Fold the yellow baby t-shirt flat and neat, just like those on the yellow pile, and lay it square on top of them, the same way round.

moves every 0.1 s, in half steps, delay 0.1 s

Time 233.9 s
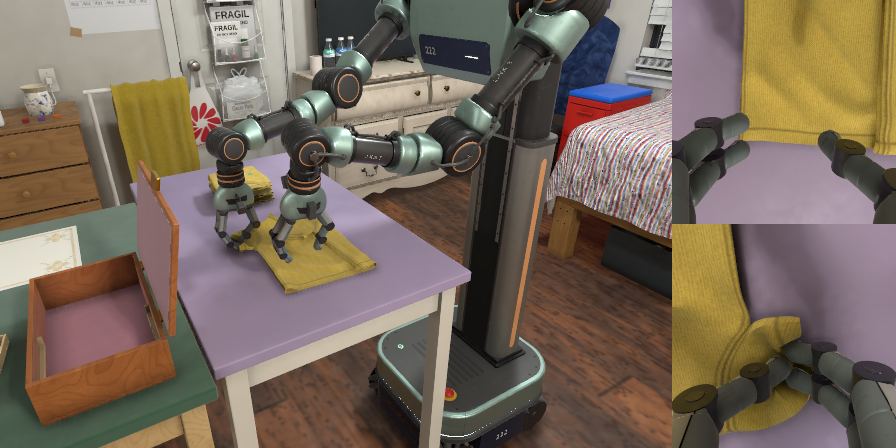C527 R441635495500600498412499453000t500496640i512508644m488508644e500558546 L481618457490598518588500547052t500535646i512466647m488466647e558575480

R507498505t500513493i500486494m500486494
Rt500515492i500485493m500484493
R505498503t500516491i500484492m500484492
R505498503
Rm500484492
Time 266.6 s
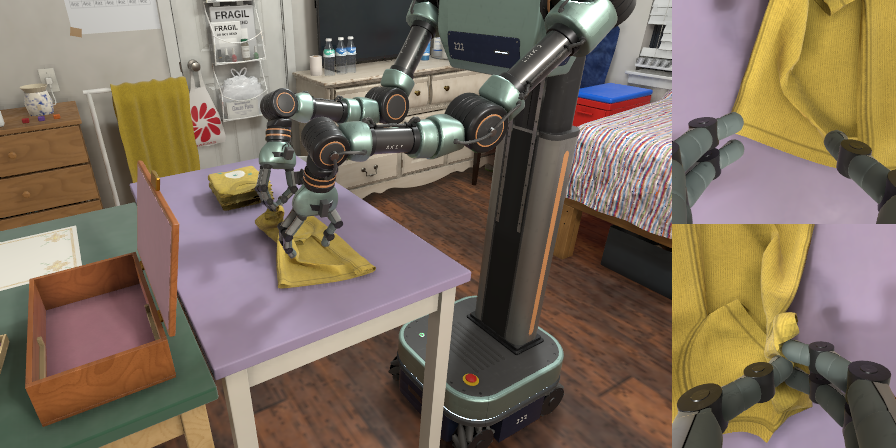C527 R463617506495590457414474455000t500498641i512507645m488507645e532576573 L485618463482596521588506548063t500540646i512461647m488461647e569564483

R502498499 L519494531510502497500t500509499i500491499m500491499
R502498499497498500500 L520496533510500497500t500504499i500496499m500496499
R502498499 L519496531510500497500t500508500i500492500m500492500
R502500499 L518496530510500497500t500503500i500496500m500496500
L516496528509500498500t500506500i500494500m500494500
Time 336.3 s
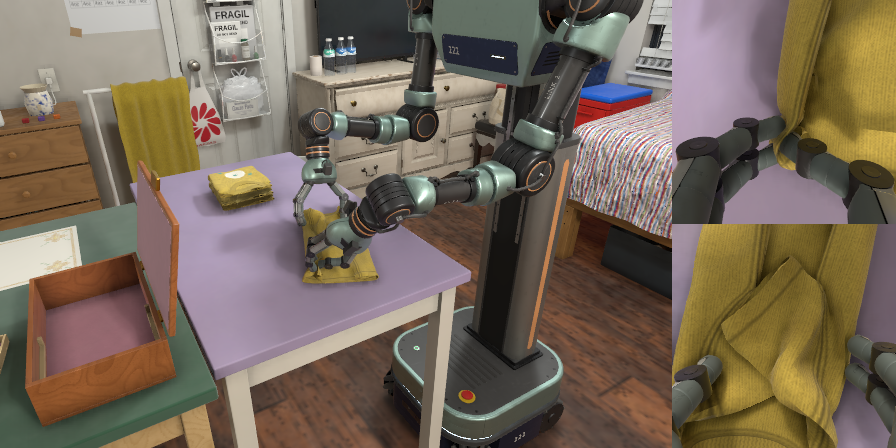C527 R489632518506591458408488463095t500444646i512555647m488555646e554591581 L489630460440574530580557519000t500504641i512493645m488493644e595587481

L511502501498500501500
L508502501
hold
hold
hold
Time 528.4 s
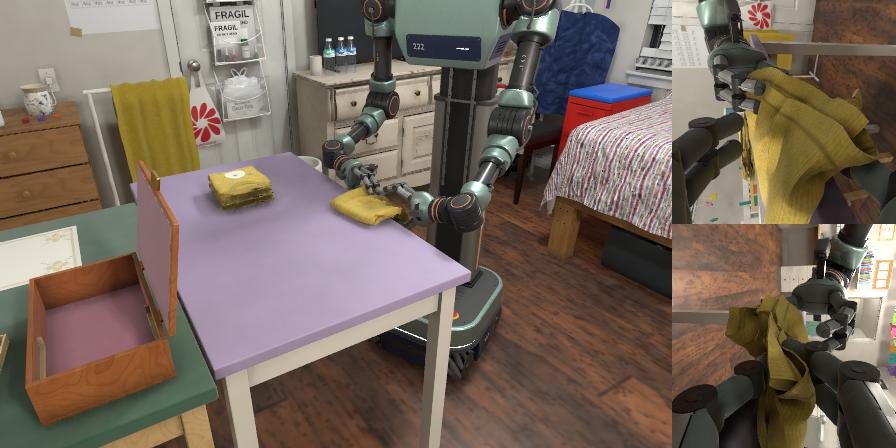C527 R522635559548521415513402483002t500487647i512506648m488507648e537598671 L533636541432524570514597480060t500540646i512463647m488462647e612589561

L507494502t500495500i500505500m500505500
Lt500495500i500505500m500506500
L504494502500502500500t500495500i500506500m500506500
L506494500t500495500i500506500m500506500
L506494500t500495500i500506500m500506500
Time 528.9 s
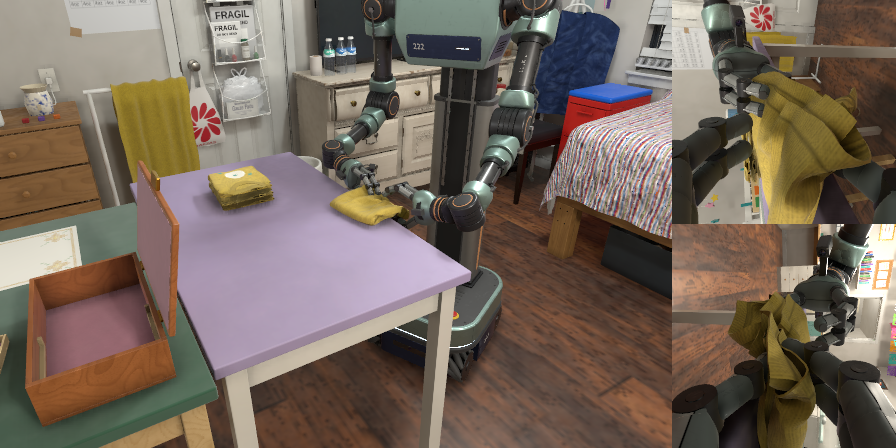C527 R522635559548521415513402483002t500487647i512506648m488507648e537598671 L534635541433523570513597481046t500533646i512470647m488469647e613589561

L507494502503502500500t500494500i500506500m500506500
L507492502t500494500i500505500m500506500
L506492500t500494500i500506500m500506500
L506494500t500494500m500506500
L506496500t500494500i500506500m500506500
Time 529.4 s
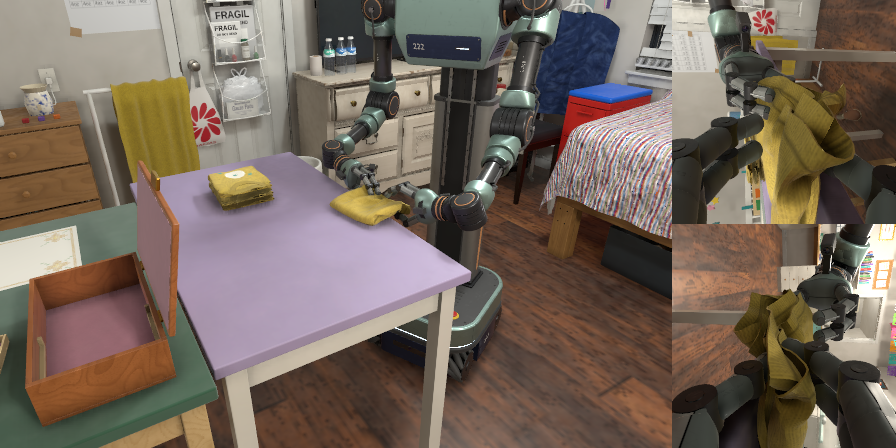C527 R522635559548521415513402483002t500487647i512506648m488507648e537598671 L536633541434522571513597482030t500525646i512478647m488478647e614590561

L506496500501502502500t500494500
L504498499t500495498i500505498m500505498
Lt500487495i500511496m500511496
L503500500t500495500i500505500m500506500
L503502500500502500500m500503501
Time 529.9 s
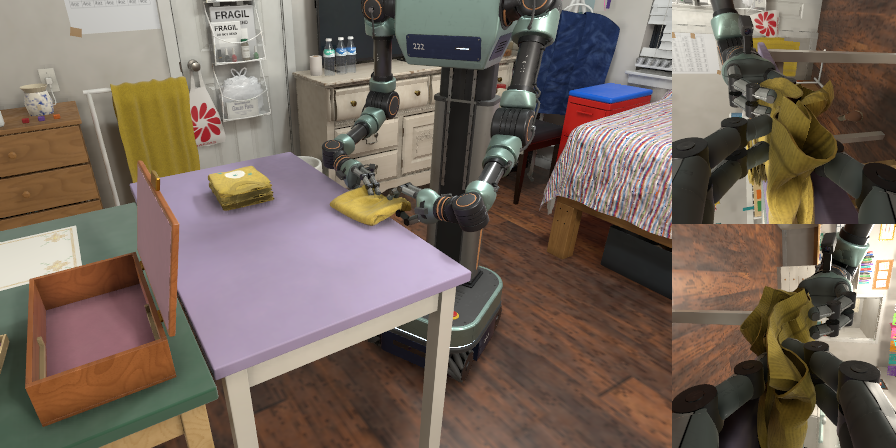C527 R522635559548521415513402483002t500487647i512506648m488507648e537598671 L536633541434521572513598482009t500514643i512488645m488487645e614589560

L503502500t500500503i500501502m500501502
L502502499t500497501i500504501m500504501
L502504499501500502500t500495500i500505500m500505500
Lt500494500i500506500m500506500
Lt500493499i500507499m500507499
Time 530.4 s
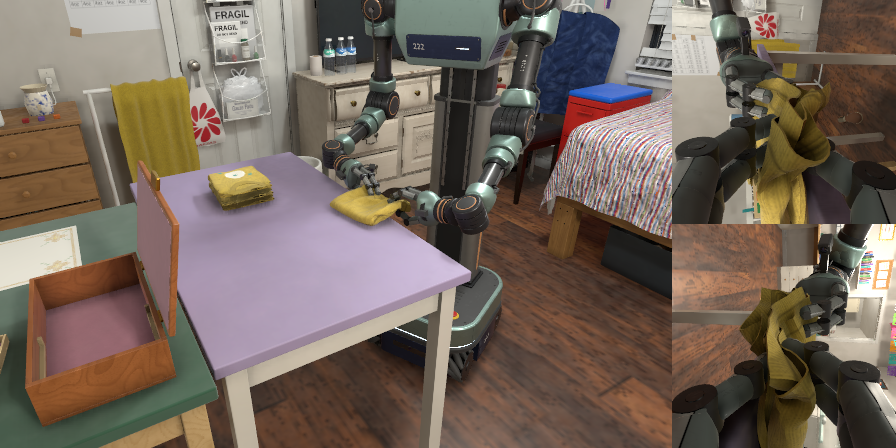C527 R522635559548521415513402483002t500487647i512506648m488507648e537598671 L537635540435520573512598483005t500512646i512490647m488490647e613588559

Lt500498499i500507499m500507499
Li500509498m500509498
Lt500489495i500508496m500508496
Lt500477489i500515492m500515492
Lt500468483i500521488m500521488
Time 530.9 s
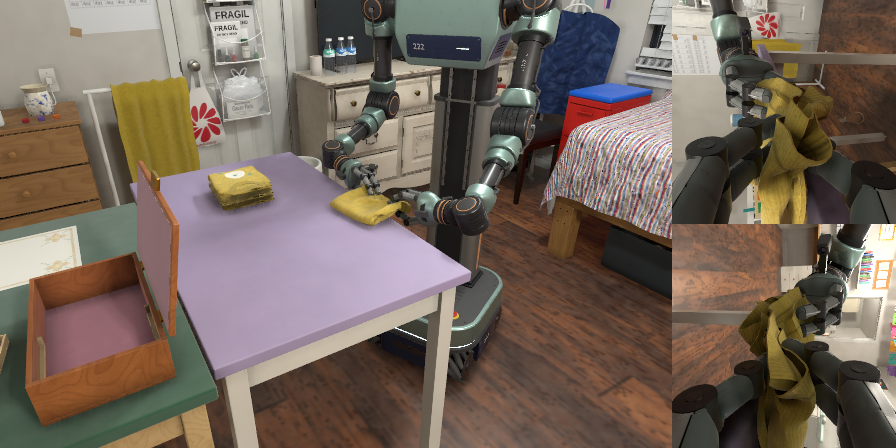C527 R522635559548521415513402483002t500487647i512506648m488507648e537598671 L537635540435520573512598483003t500512647i512493648m488493648e613588559

Lt500468482i500523487m500523487
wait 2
R500494500503500497500 L501494502502500496500
R500488500506500495500 L500488500503498492500
R497484500508500493500 L500484500505496490500
R497484500509500492500 L500482500505496490500
R497480500511498491500 L499478498505496488500
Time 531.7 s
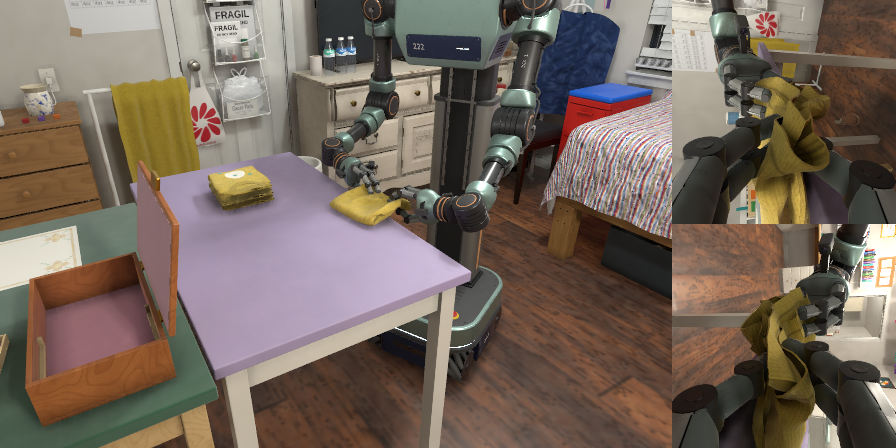C527 R522632558549523416509403478002t500487647i512506648m488507647e537598671 L537632540435522572518597486002t500512647i512492648m488493648e614589560

R497478500512498490500 L499478498505496485500
R496476498514500488500 L497476500508496485500
R496476498514500488500 L497476500508494485500
R497476500512498490500 L499476498508494485500
R497476500512498490500 L499478498508496485500
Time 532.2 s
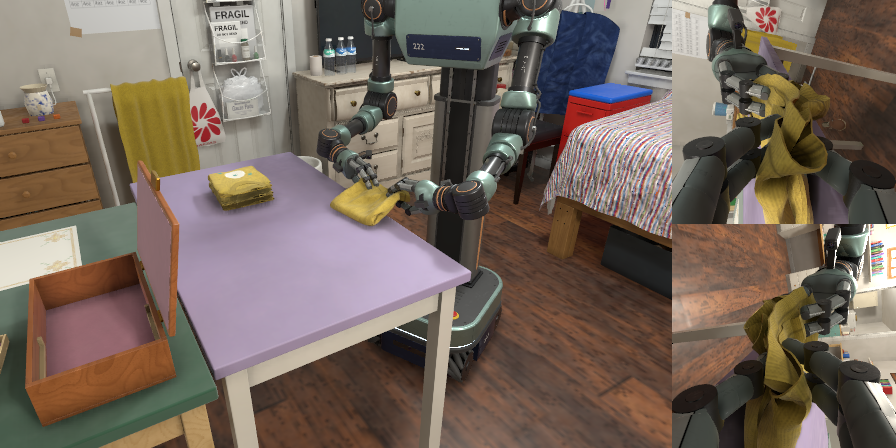C527 R521627558553528420499406467001t500488647i512506648m488506647e534598670 L536627539435527571532595493002t500512647i512493648m488493648e616591563

R497480500511498491500 L499480498507496486500
R497482500511498491500 L499480498505496488500
R499484498508500491500 L500484500505496490500
R499486498506500495500 L500486500503498492500
hold
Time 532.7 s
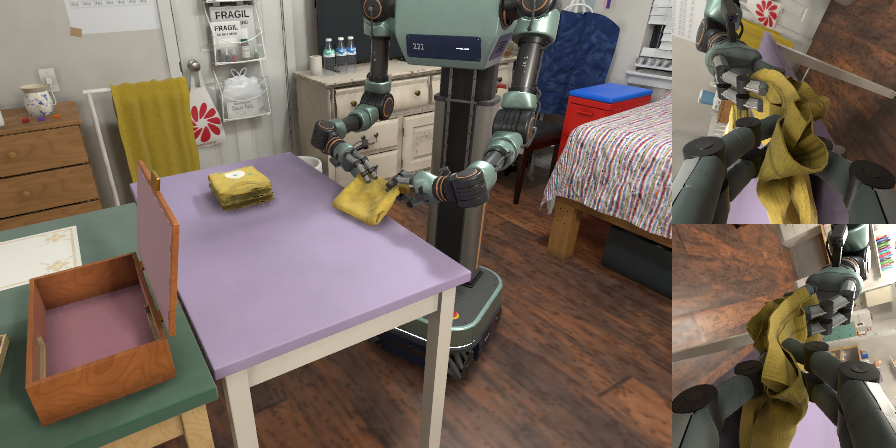C527 R520622557556531423492410458001t500488647i512506648m488506647e532598668 L535622538435531570543590500002t500512647i512493647m488493647e616591563

R501496502
L501498502
hold
hold
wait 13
R495488497506504489500 L495488497508496491500
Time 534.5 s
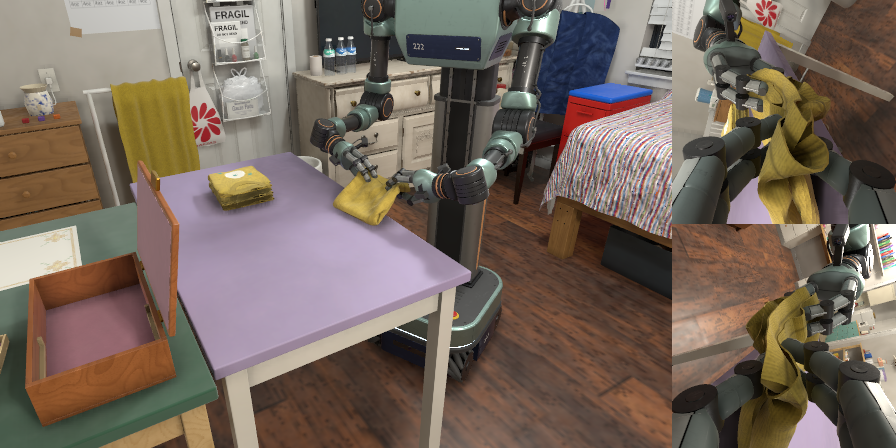C527 R520622557556531423492410457001t500488647i512506648m488506647e532598668 L535622538436531570544590500002t500512647i512493647m488493647e616591563

R488478492513506481500 L489478491517492483500
R485474489517508477500 L485474489519490479500
R485472489519508476500 L485472489520490477500
R484470487520508475500 L485470489522488476500
R484468487519510473500 L484468487522488476500
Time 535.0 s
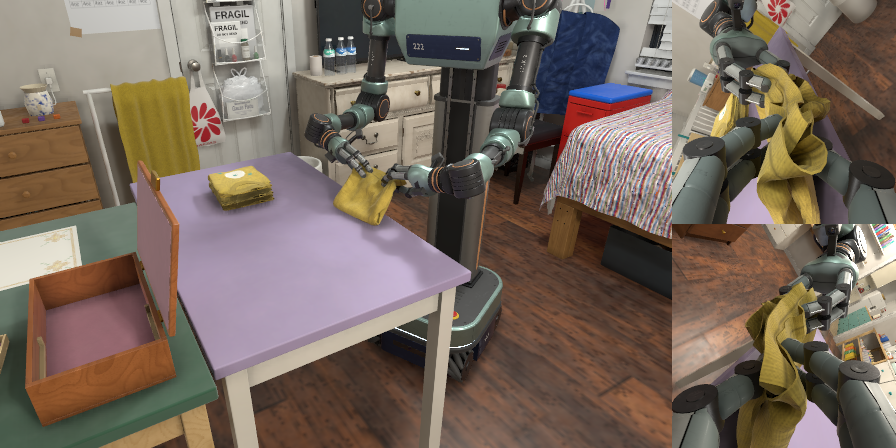C527 R516615554558531425470422445001t500488646i512505648m488506647e527598664 L531615535436531570560578520002t500511647i512493647m488493647e613589561

R484468487519510473500 L484466487522488476500
R483466486519508473500i500477487 L485464489523488475500
R484464487520508475500 L487464490523488478500
R485464489520508475500 L487464490523488478500
R489462491517506477500 L491464492521490479500
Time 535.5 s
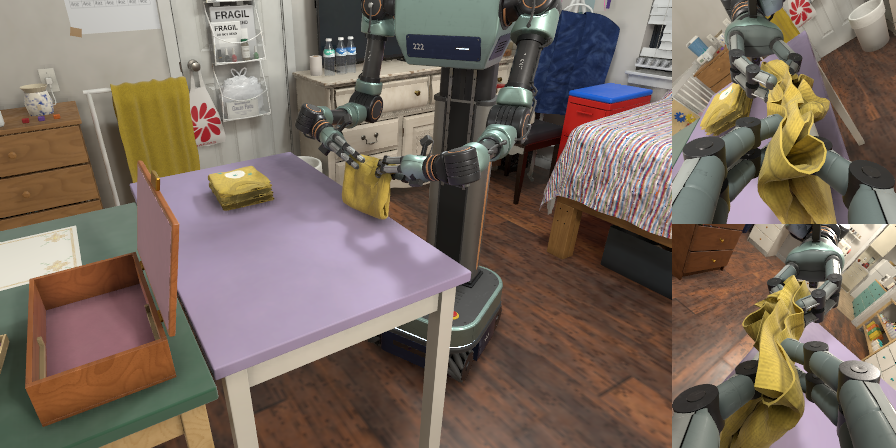C527 R511606550559531426448444436000t500489646i512505648m488506647e521598660 L527606532435531569571556542001t500511646i512493647m488493647e610586557

R492462494516506478500 L492462494520490480500
R493462495517504480500 L495462497518490482500
R493462498516504481500 L497462500517490483500
R493460498514502483500 L498462501515488484500
R495460497514502483500 L498460501515488484500
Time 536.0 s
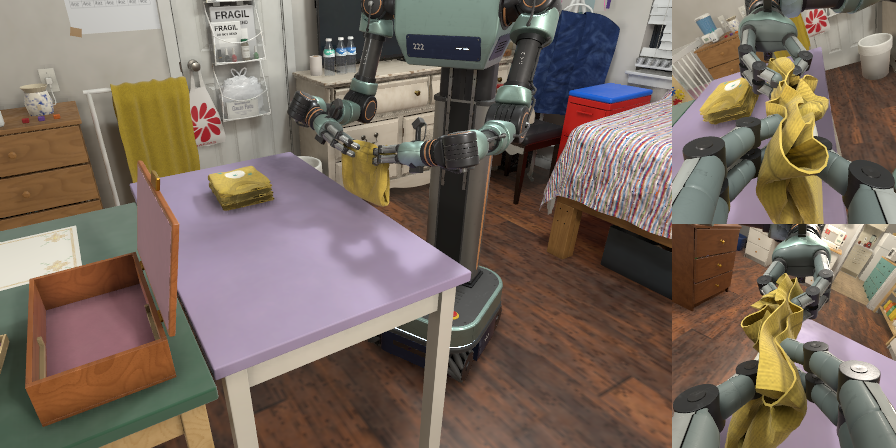C527 R509596549562531428437465431000t500489646i512505647m488506647e515596656 L525596531433531568574535557001t500511646i512493647m488493647e609586557

R495462497514500485500 L498462501515488484500
R493462495514500485500 L498462501517488486500
R493464495514498485500 L500464503515488487500
R495464497514498485500 L503462503515488487500
R493464498511496488500 L501464504516488488500
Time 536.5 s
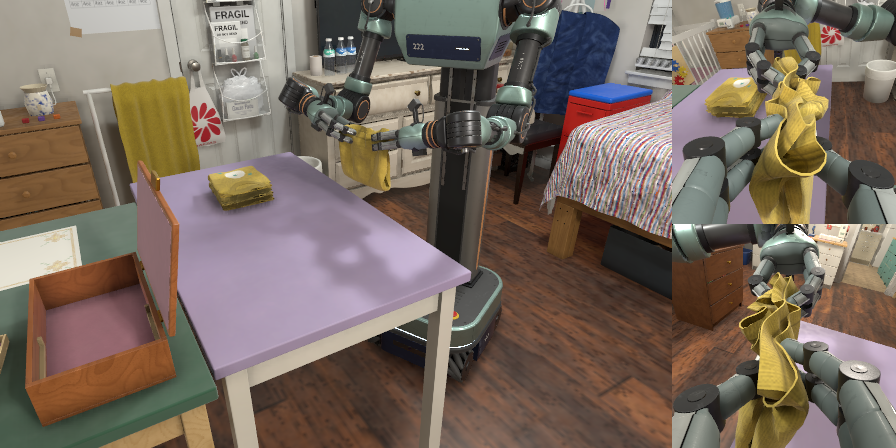C527 R507587547567531433434484427000t500489646i512505647m488506647e509594650 L525586531430530565571516569001t500511646i512493647m488493647e609586557

R494464500511496488500m500478488 L501466504515486490500
R496466498511494491500 L502468506512488492500
R495468497509494492500 L502468506510488494500
R495470497508494493500 L501468507510488494500
R496470498506492495500 L501470507509490495500
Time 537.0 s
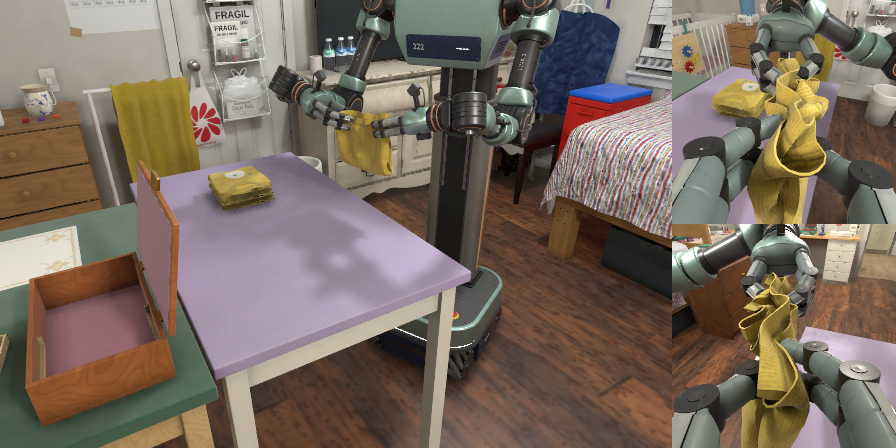C527 R505578546573531439437496422000t500489646i512505647m488506647e503590643 L524578532425529559562502578001t500511646i512493648m488493647e611588559

R497472500505492496500 L502472509507490496500
R497472500505492496500 L502474509506490498500
R497476500503492497500 L502476509504492499500
R497476500502492499500 L502478506504492499500
R497480500502494499500 L502480506504494499500
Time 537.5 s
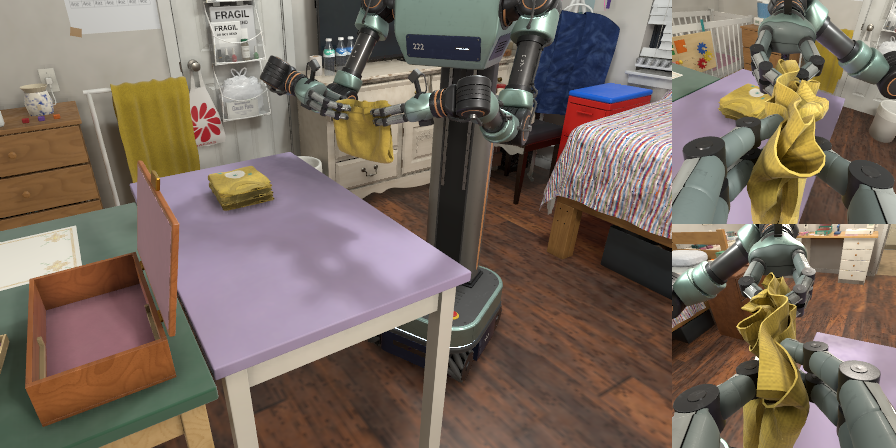C527 R504571546578531446443501418000t500489646i512505647m488506647e499587637 L524571533421528554555496583001t500511646i512493648m488493647e612589561

R497482500502494499500 L504482507503494500500
R500488503 L502488506
R501494502
hold
hold
hold
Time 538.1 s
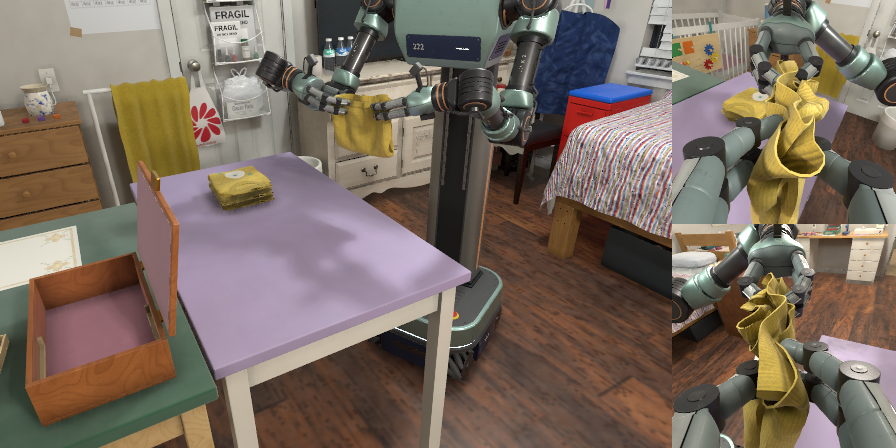C527 R503569546580531448445502416000t500489646i512505647m488506647e498585635 L524569534419527552553495585001t500511646i512493648m488493647e612589561

L501498502 B498498501
B494493505
B488486509
B483478513
B478472517
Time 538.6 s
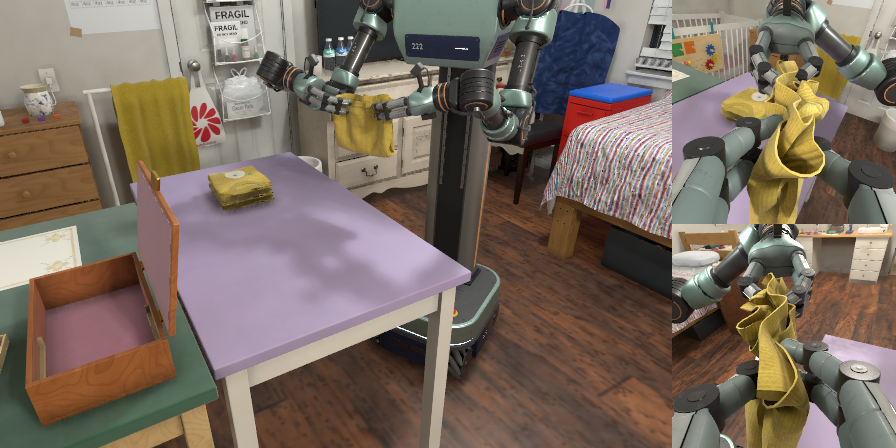C527 R504569550581531451447502415000t500489646i512505647m488506647e496585640 L526569538418527551551495586001t500511646i512492648m488493647e612589569

B473467521
B469462524
B466457528
B463452531
L497496505499498498500 B462450531
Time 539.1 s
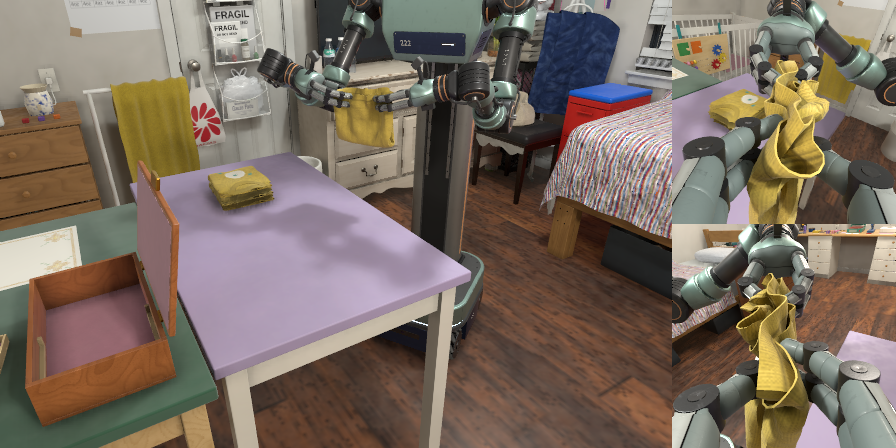C527 R505569569586531458456502410000t500489646i512505647m488505647e488585657 L527569559414527542543495590001t500510646i512492648m488493647e611589597

L498498501 B458447533
B458447534
B457445535
B458445534
B459446534
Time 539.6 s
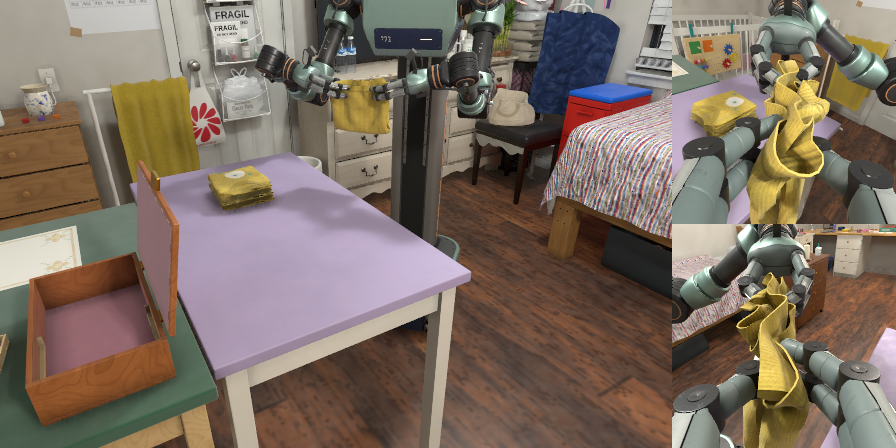C527 R502569594590531470468502405000t500489646i512505647m488505647e474585678 L526569587409528530530495595001t500510646i512492648m488493647e603589636

B460448533
B461451531
B464455529
B468460526
B472464522
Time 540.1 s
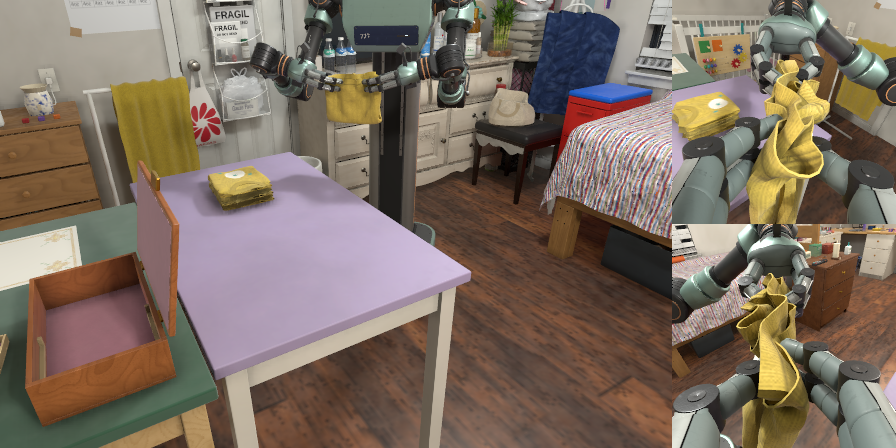C527 R497569615593531480479502402000t500489646i512505647m488505647e460585696 L521569611406528519519495598001t500510646i512492648m488493648e593589668

B476469519
B481476516
B485483512
B490489507
B496495503
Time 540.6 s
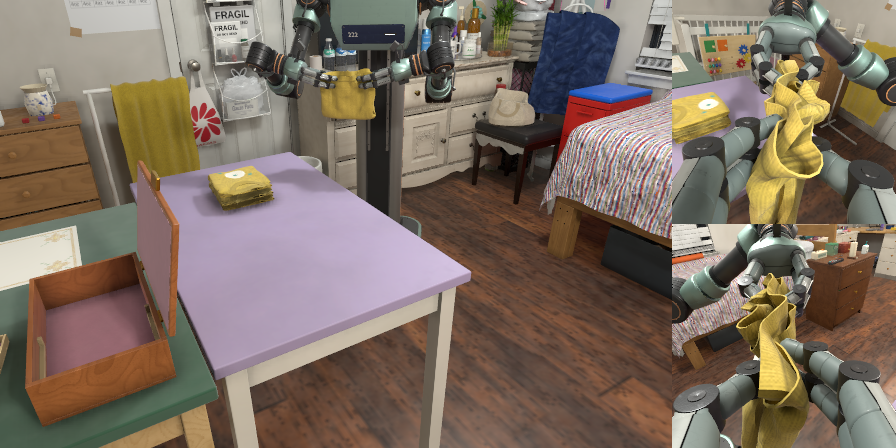C527 R494569625594531486484502401000t500489646i512505647m488505647e453585703 L518569622405528514513495599001t500510646i512492648m488493648e587589683

B500495503
B501489506
B501480511
B500471517
B501463521
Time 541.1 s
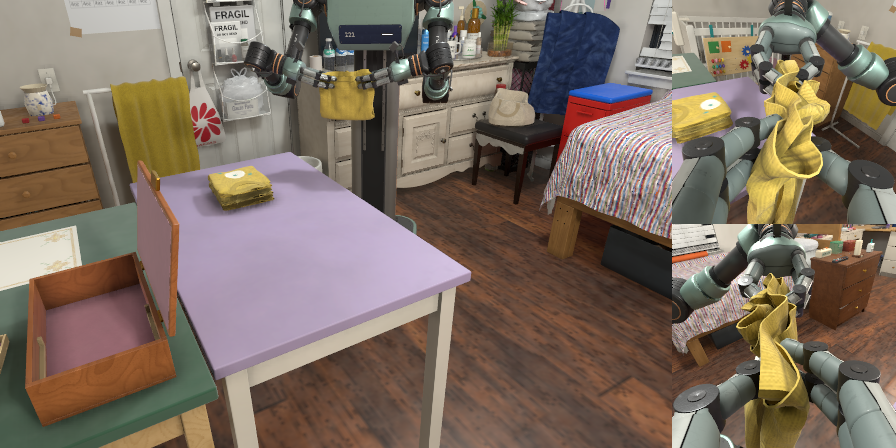C527 R491569624594531489488502401000t500489646i512505647m488505647e446585702 L516569622404527511510495599001t500510646i512492648m488493648e581589686

B501456525
B502450529
B502445532
B503439535
B504436537
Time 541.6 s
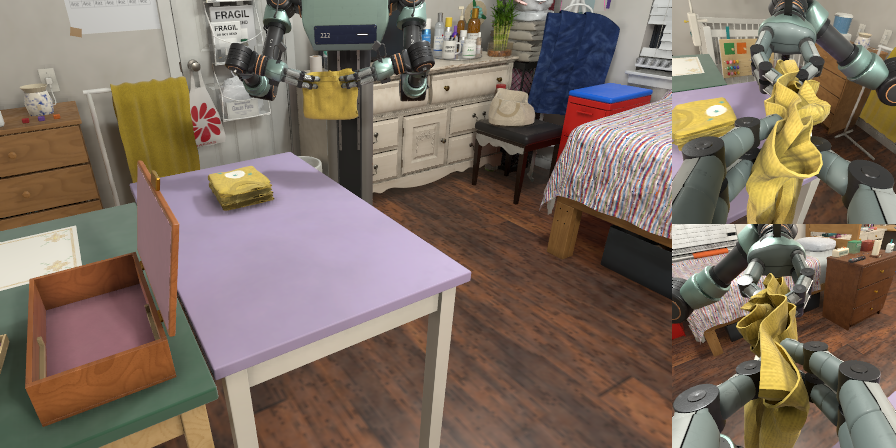C527 R477569623595531500499502400000t500489646i512505647m488505647e424585695 L502569624404528500499495600001t500510646i512492648m488492648e560589695

B504433539
B504430541
B503430541
B504431540
B504433539
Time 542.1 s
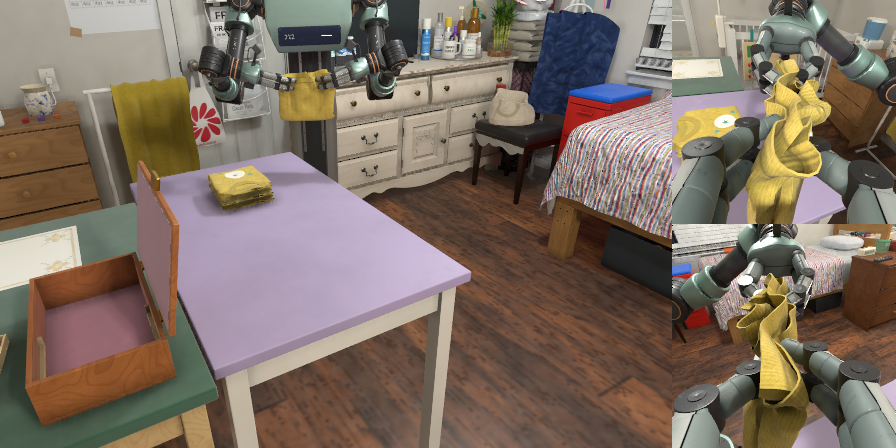C527 R459569619594531514514502401000t500489646i512504647m488505646e396585682 L483569624405528485483495598000t500510646i512492648m488492648e530589702

B503436537
B503439535
B503444532
B502449530
B501457526
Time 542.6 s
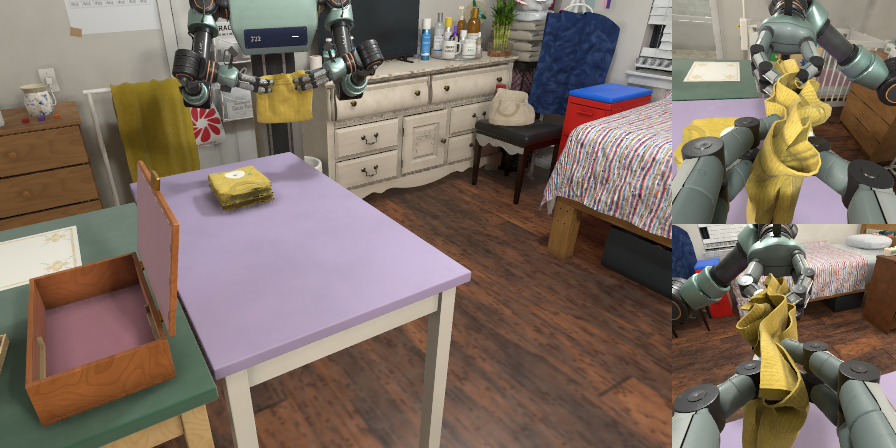C527 R444569613592530526527502404000t500489646i512504647m488505646e373585667 L467569620408528473471495595000t500509646i512492648m488492648e504589705

B501462522
B501470518
B501479513
B501487507
hold
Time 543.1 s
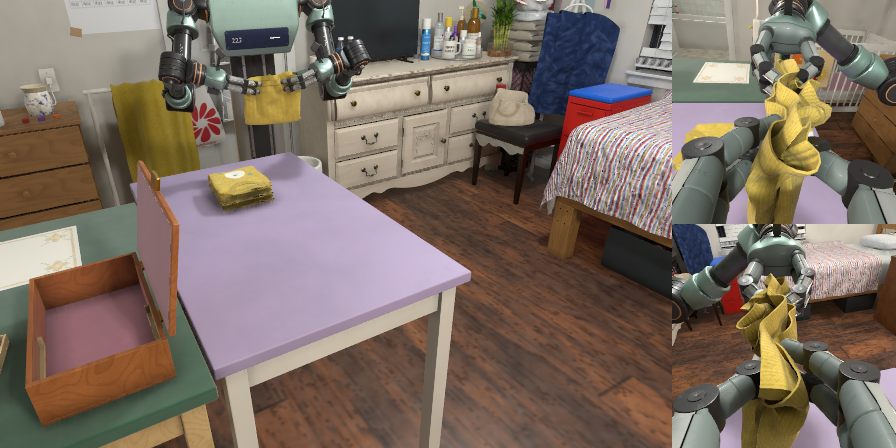C527 R438569609590531532533502406000t500489646i512504647m488505646e364585660 L460569619410528467465495594000t500509646i512492648m488492648e492589705

hold
hold
hold
hold
hold
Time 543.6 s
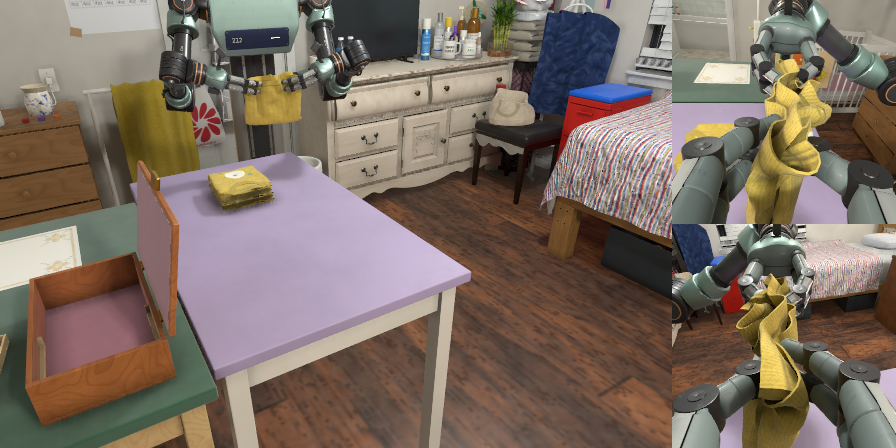C527 R438569610590531532533502406000t500489646i512504647m488505646e364585660 L461569619410528468465495594000t500509645i512491648m488492648e492589705

hold
hold
B501499500
B505491502
B512478506
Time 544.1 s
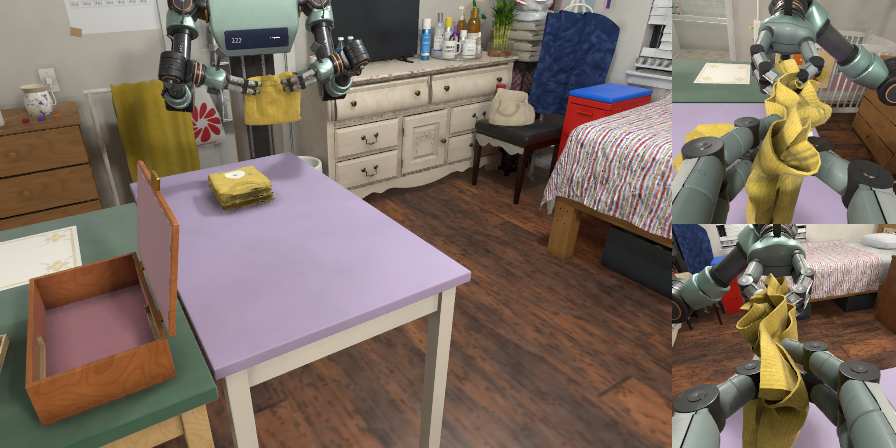C527 R438569609590531532533502406000t500489646i512504647m488505646e363585658 L460569618410527467465495593000t500509645i512491648m488492648e491589704

B519465510
B524456512
B528450513
B528449513
B526454512
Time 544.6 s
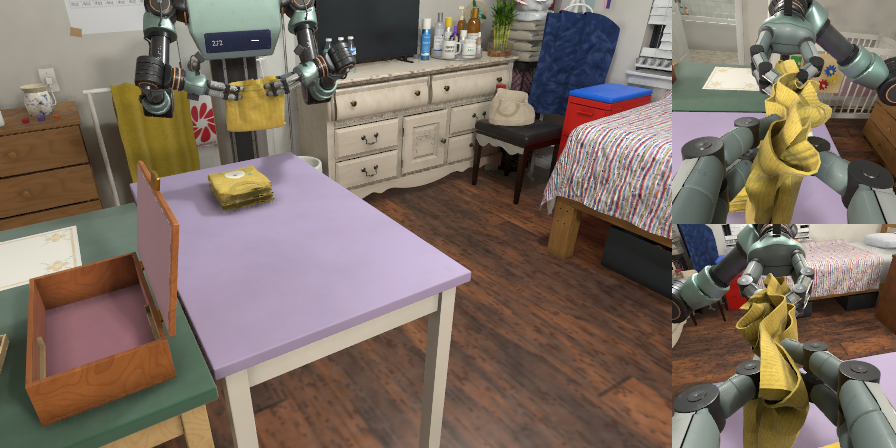C527 R424569589588531536537502407000t500489646i512504647m488505646e348585636 L446569599411528463461495592000t500509645i512491648m488492648e474589688

B521463510
B514475507
B506488503
hold
hold
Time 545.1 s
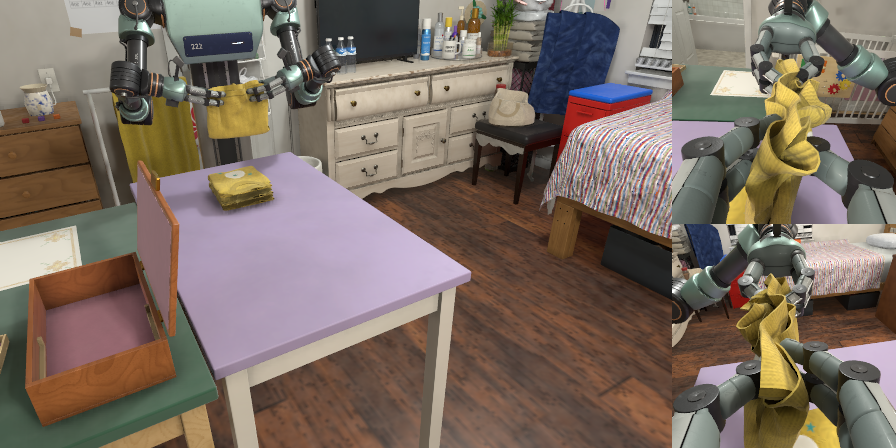C527 R418569580587531538539502408000t500489646i512504647m488505646e341585625 L440569590412528462459495591000t500509645i512491648m488492648e466589679

hold
hold
hold
hold
hold
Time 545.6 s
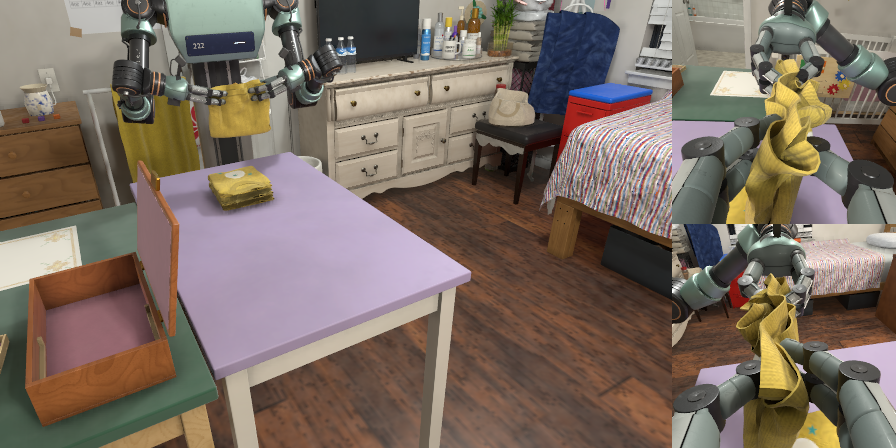C527 R419569580587531538539502408000t500489646i512504647m488505646e341585625 L440569590412528462459495591000t500509645i512491648m488492648e466589679

hold
hold
hold
hold
hold
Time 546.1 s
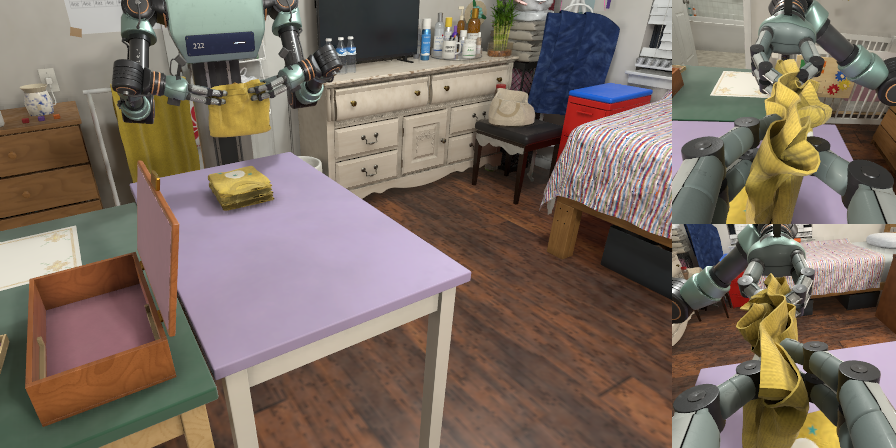C527 R419569580587531538539502408000t500489646i512504647m488505646e341585625 L440569591412528461459495591000t500509645i512491648m488492648e466589679

hold
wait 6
R500502503 L500502503
R500516503e502516499 L500516503e500516497
R500532503e502534499 L500532503e500534497
R498544501e502544499 L498544501e499544498
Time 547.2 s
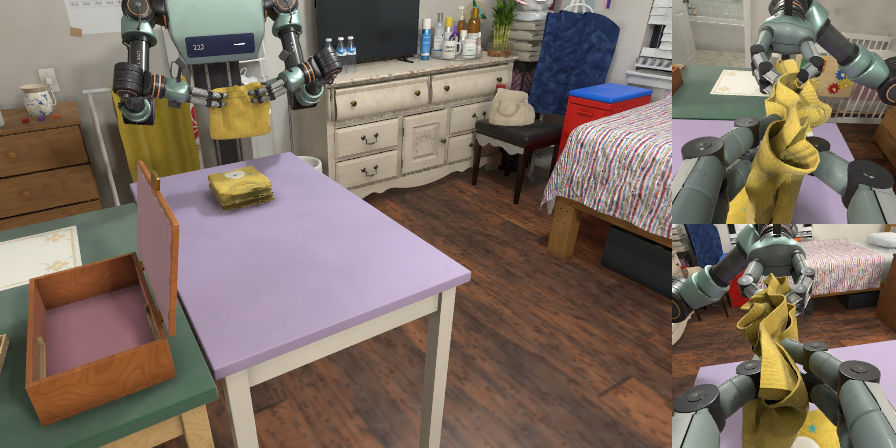C527 R419573580587531538539502408000t500489646i512504647m488505646e341589625 L440573591412528461459495591000t500509645i512491648m488492648e466593679

R500548500e500542500 L500548500e500542500
R498546501e501542502 L500546503e500542500
R500538503e502540499 L500538503e502540499
R500526503e503536495 L500528503e503536495
R500512503e503524495 Le502524493
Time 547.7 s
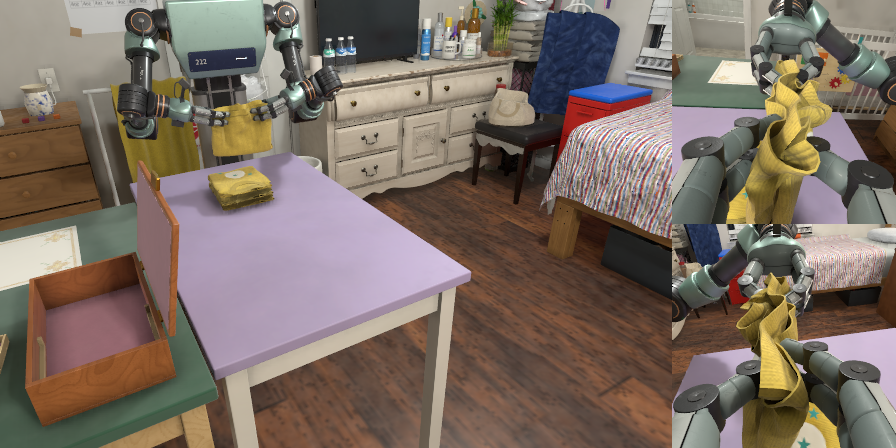C527 R419585580587531538539502408000t500489646i512504647m488505646e341600625 L440585591412528461459495591000t500509645i512491648m488492648e466604679

hold
hold
hold
hold
hold
R497500497505502503500 L497500500505500503500
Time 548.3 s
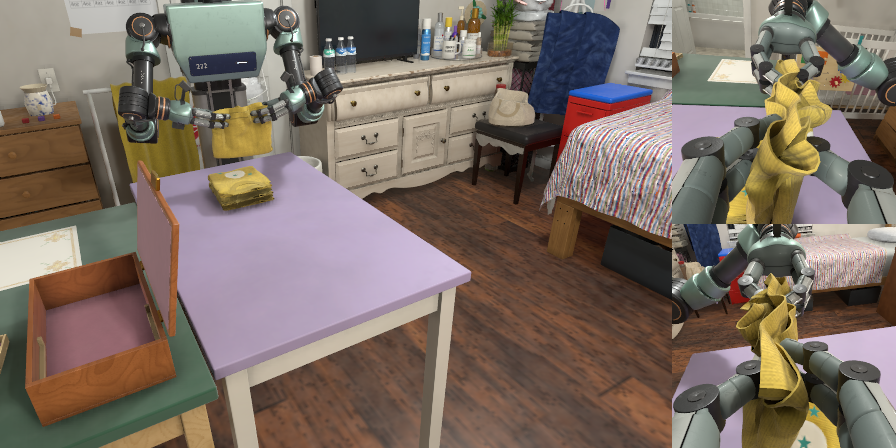C527 R419585580587531538539502408000t500489646i512504647m488505646e341601625 L440585591412528461459495591000t500509645i512491648m488492648e466605679

R495500494510504505500 L495502497511498506500
R491500492512504508500 L493502492512496508500
R491500492515504508500 L492502491513496510500
R492502491515502508500 L491500492516496510500
R492502488518504508500 L491502492519494510500
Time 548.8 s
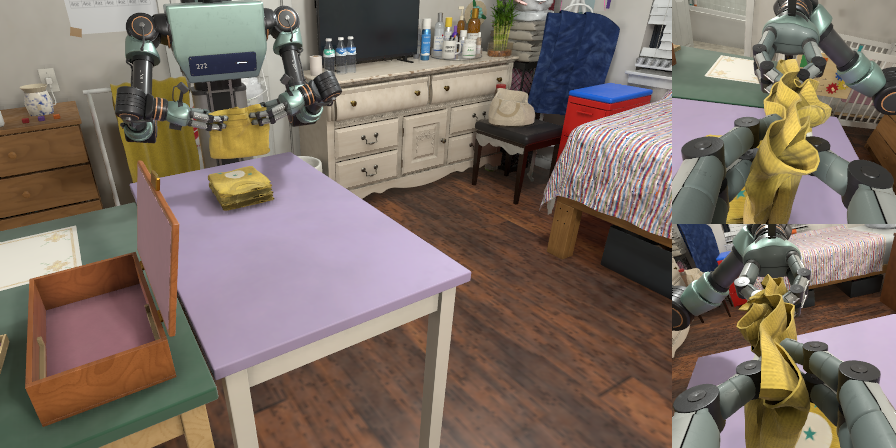C527 R417586578587532538536514408000t500489646i512504647m488505646e340600623 L439586589411526462457483589000t500509645i512491648m488492648e464605677

R491502487519504510500 L491502489519494510500
R490502488519504510500 L489502491518494511500
R491502489518504511500 L489502491519494513500
R491502489518504511500 L489502491520494511500
R491500489519506510500 L491502489519494510500
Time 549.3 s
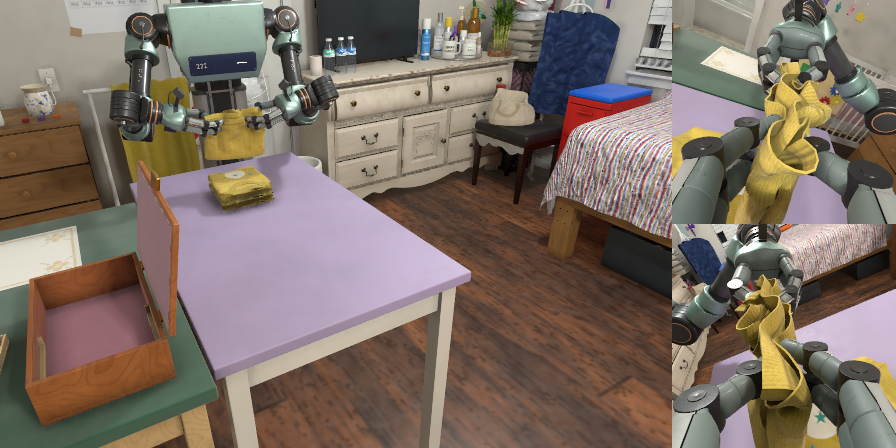C527 R415587574585533541530533410000t500489646i512504647m488505646e340597619 L436587585410523462456462581000t500509645i512492648m488492648e461605676

R491500489519506510500 L492502491519494510500
R491502489516504510500 L491502492516494510500
R492502491513502510500 L492500494515496508500
R493500492512504508500 L493502495514496507500
R495498494511504506500 L495500494511496506500
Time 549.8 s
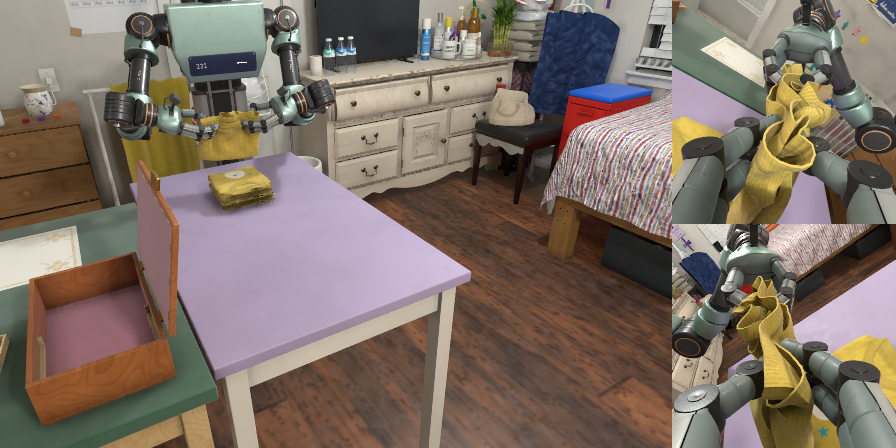C527 R412588571584534543523549416000t500489646i512504647m488505646e340595617 L434588583410522461456446572000t500509645i512492648m488492648e459604674

L496500498507498505500
R501498502501500502500
hold
hold
hold
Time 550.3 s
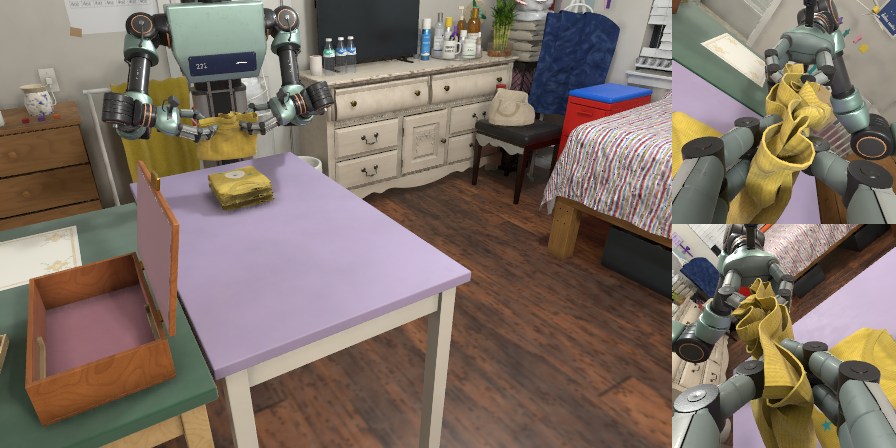C527 R412588570584534543521553418000t500489646i512504647m488505646e340595616 L433588582410521461457442569000t500509645i512492648m488492648e459604674

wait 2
R498502504504502502500 L501502504504500502500
R497508505508504503500 L500506506508498503500
R497510505510504505500 L498508507510498505500
R500508506510504505500 L497510505510498505500
R500510506511504506500 L498512504512498505500
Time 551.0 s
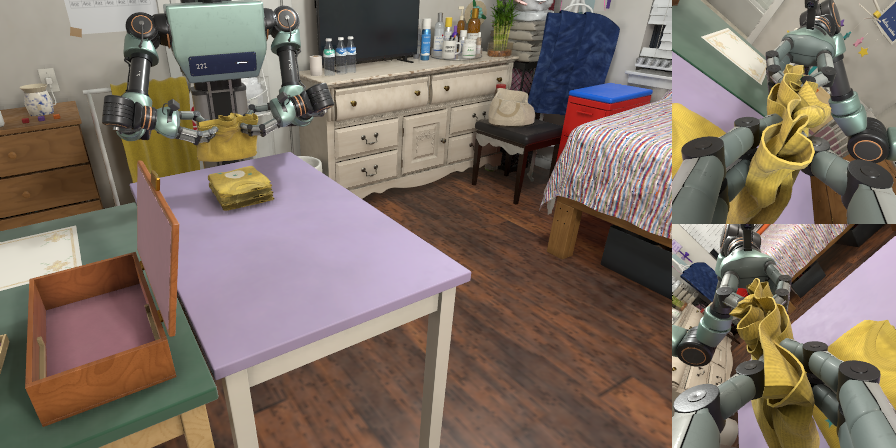C527 R411590570584534543516559421000t500489646i512504647m488505646e339596617 L433590583410521461458436564000t500509645i512492648m488492648e458605675

R498512504511504506500 L498512504514496504500
R498514504509504508500 L498512504513496502500
R500514503509504508500 L500512503511498504500
R500512503511504506500 L500514503512498505500
R501514502509506508500 L501514502514496504500
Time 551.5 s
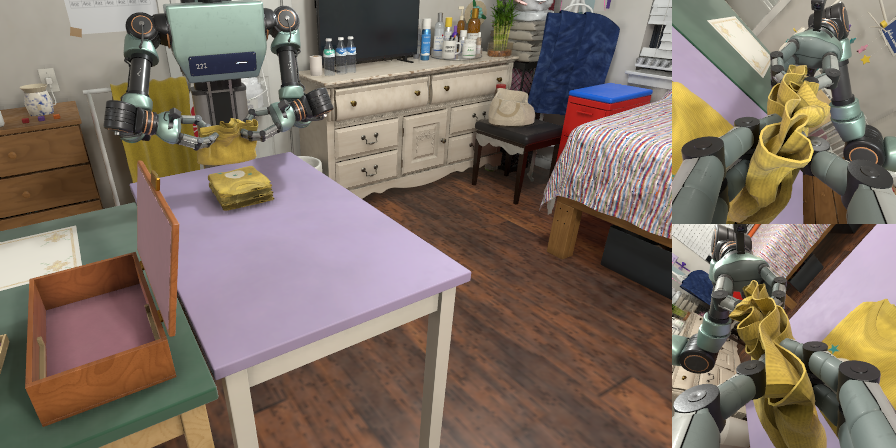C527 R411594571583535543510567427000t500489646i512504647m488505646e339596618 L432594583410522462459427555000t500509645i512492648m488492648e458605676

R505514496508506509500 L505514496513496502500
R506512489507504508500 L506514489511498501500
R510512484507502508500 L511512482510498499500
R513514481507504508500 L513512481508498501500
R513512481505504506500 L513514481511498501500
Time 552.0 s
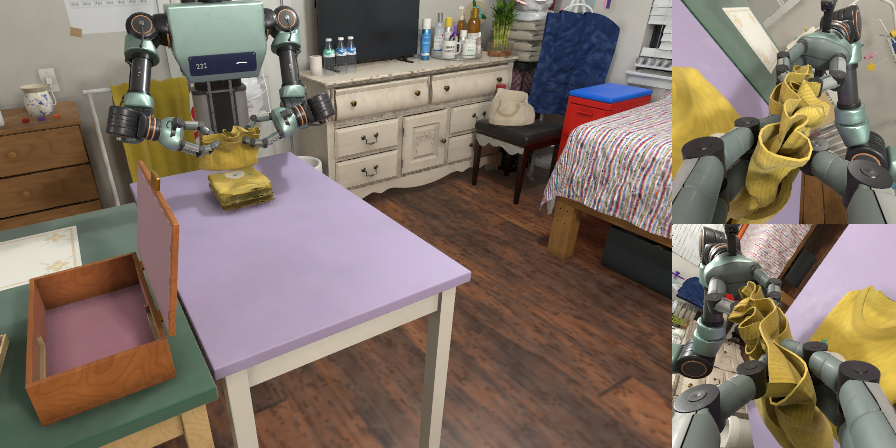C527 R413599567582538542501573431000t500489646i512504647m488505646e343595616 L435598579411525462459422546000t500509645i512492648m488492648e459604674

R511514482505504506500 L511514482511496501500
R508514485508506506500 L510514487510496499500
R508514488508506506500 L510514487511496498500
R508514488508506506500 L510512487513496500500
R510512487508506506500 L508514488511494501500
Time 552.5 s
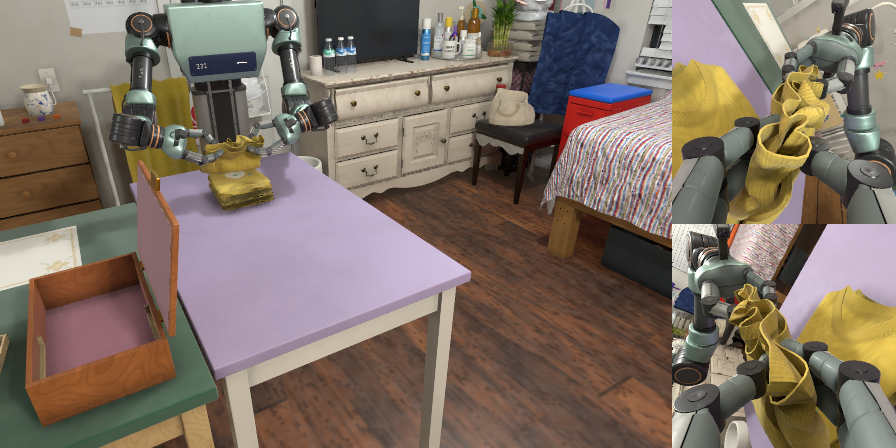C527 R416603562582540541494577437000t500490646i512504647m488505646e346592614 L437603574412529462457417536000t500509645i512492648m488492648e462601670

R508512488507506505500 L508514488511494501500
R506510492504506505500 L505510490508496501500
R503506497503504503500 L502504496
hold
L500498503
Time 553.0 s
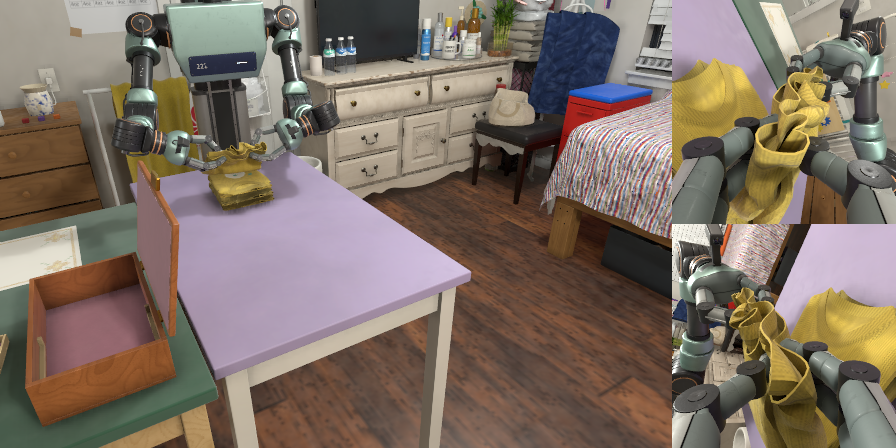C527 R418606560582541540489580440000t500490646i512504647m488505646e347591613 L439606572413531461457415530000t500509645i512492648m488492648e462600669

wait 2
R502500499504502502500 L503500500504498502500
R502504496507504505500 L505506496510496502500
R503508492509504508500 L506508495513494502500
R503512492512506508500 L506510495514494504500
R505512493513508510500 L508512493517494504500
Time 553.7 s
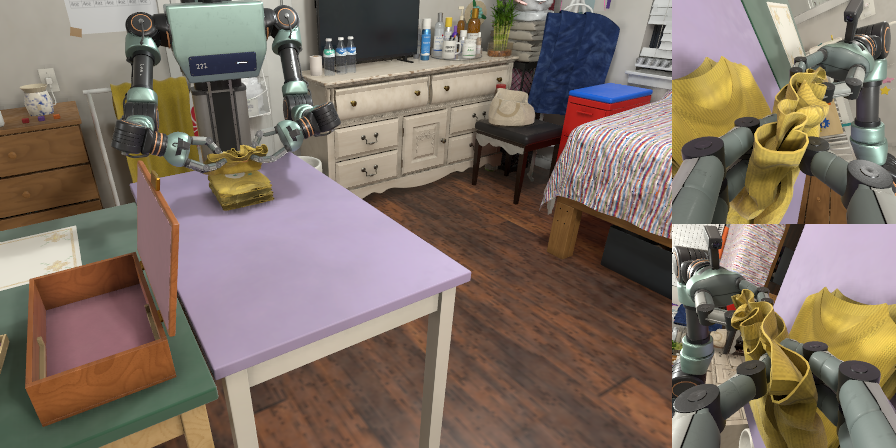C527 R418607558581542540485582445000t500490646i512504647m488505646e349589611 L440607571414532461458412522000t500509645i512492648m488492648e463599668

R503512492513508510500 L506512492518492503500
R503514492515510511500 L506514492520492504500
R503516492515510511500 L506514495518492506500
R505514493516510510500 L506514495520490504500
R503512495516510510500 L506514495520490504500
